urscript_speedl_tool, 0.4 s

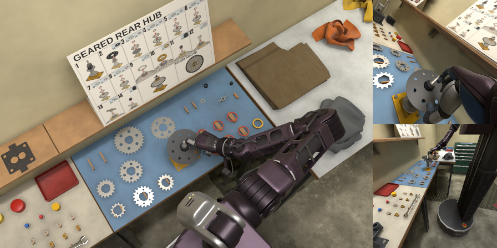R 26 1313 477, -35 93 15, -85 -38 38, 32, tips 12 9 91, 12 71 92, 5 37 58, -8 35 51, -18 34 46. Base. Camera 2256, -1 92 40, 100 1 0

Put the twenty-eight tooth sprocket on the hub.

speedl(in_tool([0.000, 0.007, -0.052, 0.23, -0.01, -0.01]), a=5)
rq_move(155)
set_thumb([0.000, 0.000, 0.000])
set_index([0.000, 0.000, 0.000])
set_middle([0.000, 0.000, 0.008])
set_ring([0.000, -0.003, 0.009])
set_little([-0.001, -0.002, 0.005])
set_base([0.000, 0.000, 0.000])
